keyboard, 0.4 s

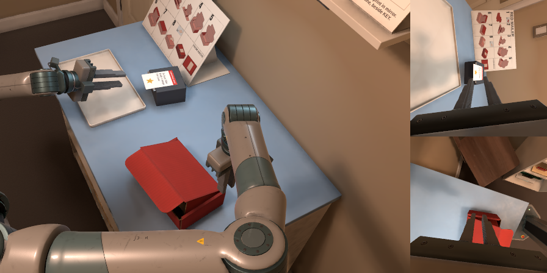R 135 937 593, 0 100 0, -77 0 -63, 20. L -202 997 1028, 73 41 55, 32 -91 25, 30. Base. Camera 1900, 7 78 62, 100 -8 0

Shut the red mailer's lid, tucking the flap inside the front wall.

L> d2 f1 s46 e19 l2 z10
